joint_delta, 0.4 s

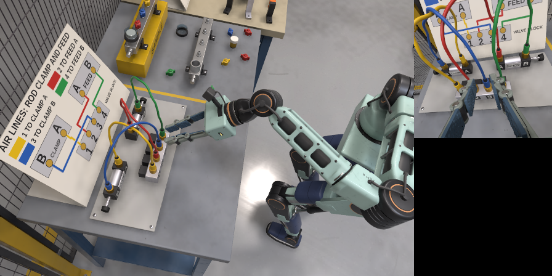R joints -100 87 -97 116 -53 -61 -56, 536 410 138, 69 41 -60, 51 -86 -1, 29. Torso joints 327. Camera 276 804 936, 19 -47 -86, -85 -52 10

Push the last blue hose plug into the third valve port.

R417445420613415456475531
